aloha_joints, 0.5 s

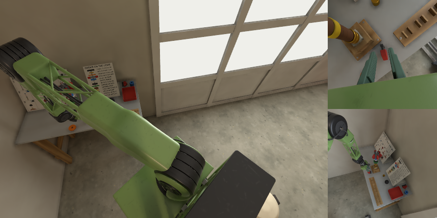R joints -16 70 98 -84 29 -26, 902 121 82, 27 -42 -87, -84 -54 0, 31. Torso joints 873. Base. Camera -7 143 1066, 43 -42 -80, -70 -71 0
[-0.279, 1.215, 1.706, -1.467, 0.504, -0.451, 0.30, 0.873, 0.000, 0.000, 0.000]

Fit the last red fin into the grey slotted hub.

[-0.279, 1.273, 1.674, -1.523, 0.500, -0.398, 0.20, 0.873, 0.000, 0.000, 0.000]
